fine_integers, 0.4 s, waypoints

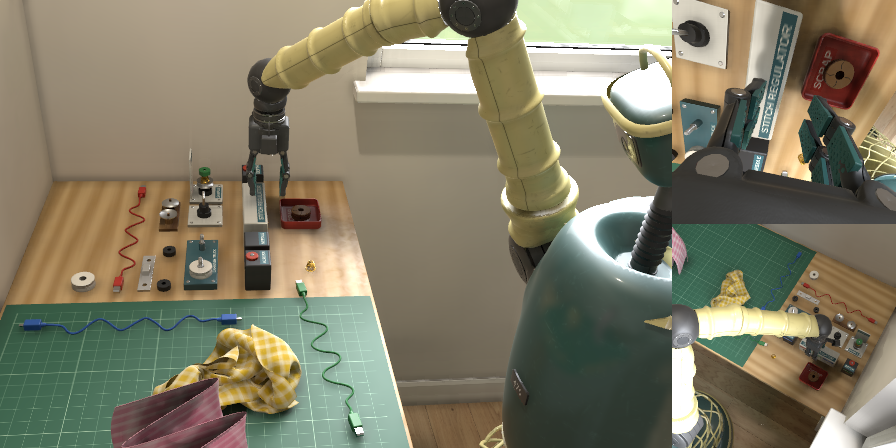R 566 -541 115, 0 -1 -100, -99 12 0, 49. Base. Camera 728 769 877, -20 -82 -54, -98 19 7
56569,-54139,11454,20863,-23431,49,4924,0,0,0

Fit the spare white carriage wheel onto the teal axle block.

68207,-48879,11429,21090,-23305,62,5227,9,0,-1
